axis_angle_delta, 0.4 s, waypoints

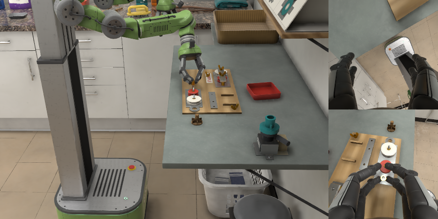R 482 -205 66, 14 -64 -76, -98 -22 0, 6, tips 18 -11 147, 18 11 147, -18 12 147, -18 -12 147. L 362 145 167, 0 -2 -100, -52 -85 2, 126, tips 18 74 147, 18 -74 147, -18 -74 147, -18 74 147. Base. Camera 458 -1664 726, -6 88 -48, 100 5 -3

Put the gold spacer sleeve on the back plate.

right position: 0.0 0.0 -0.8; rotation: -0.98 -0.15 0.14 0.1; gripper: 0.6; thumb: 0.0 0.0 0.1; index: 0.0 -0.1 -0.1; middle: 0.0 -1.4 -0.5; ring: 0.0 1.3 -0.6
left position: 0.0 0.0 0.1
base: 0.0 0.0 0.0
